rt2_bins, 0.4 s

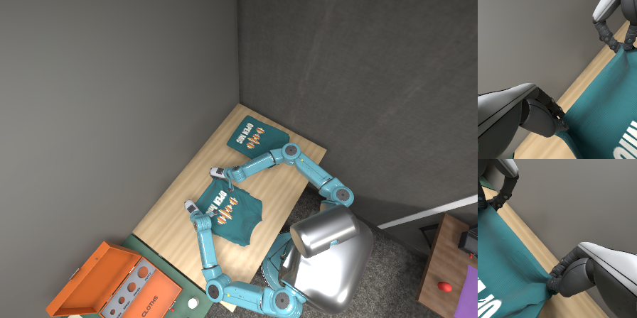R 684 -81 104, 21 3 -98, 96 17 21, 0, tips 17 37 125, 21 52 126, 6 51 125. L 686 131 104, 22 -5 -98, -95 22 -22, 1, tips 17 -36 125, 21 -53 126, 4 -52 126. Base. Camera 288 231 1385, 25 -34 -91, -83 -55 -2

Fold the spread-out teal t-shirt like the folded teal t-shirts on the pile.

0 146 128 111 129 129 128 255 128 128 128 128 128 128 128 128 128 146 128 111 128 131 128 255 128 128 128 128 128 128 128 128 128 128 128 128
